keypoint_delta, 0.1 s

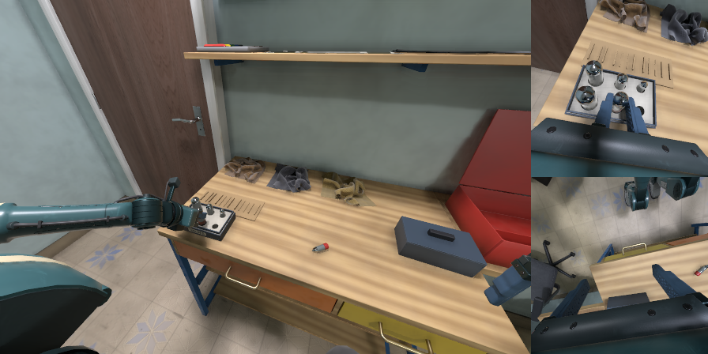R 411 314 115, 0 100 0, -94 0 34, 110. L -221 456 446, 24 70 67, 94 0 -33, 22. Base. Head 20 34. Camera 1311, 0 57 83, 100 0 0

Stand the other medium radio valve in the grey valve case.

R500500500 L500511500496500502507500498 B500500500
